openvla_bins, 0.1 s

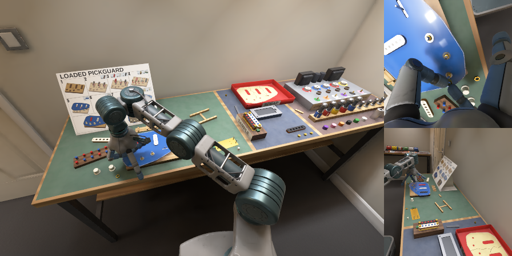R -263 118 705, -6 66 75, -82 39 -41, 6, tips 0 -12 127, 119 0 142, 0 13 128, -124 0 138. Base. Head -3 44. Camera 616, 0 -72 -69

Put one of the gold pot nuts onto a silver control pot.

128 129 129 128 128 128 0 128 128 128 128 128 128 128 128 128 128 128 128 128 128 128 128 128
